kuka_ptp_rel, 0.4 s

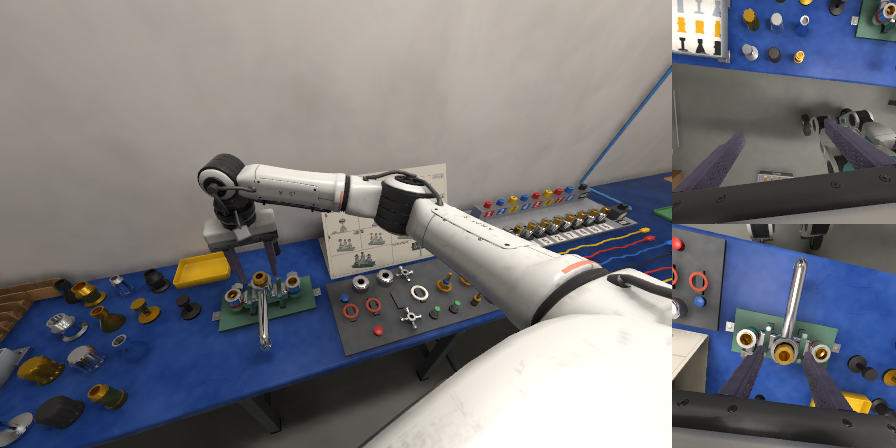R joints 78 12 -75 72 -105 98 69, 528 -48 138, 0 0 -100, 20 98 0, 62. L joints 110 81 -81 122 -71 112 -134, 319 360 312, 0 0 -100, 0 -100 0, 128. Torso joints 378. Base. Head -30 40. Camera 144 -42 577, 66 -38 -64, -50 -87 0

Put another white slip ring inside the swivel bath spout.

R: PTP_REL {A1 0.73, A2 7.65, A3 1.40, A4 9.96, A5 2.52, A6 2.56, A7 -4.64}
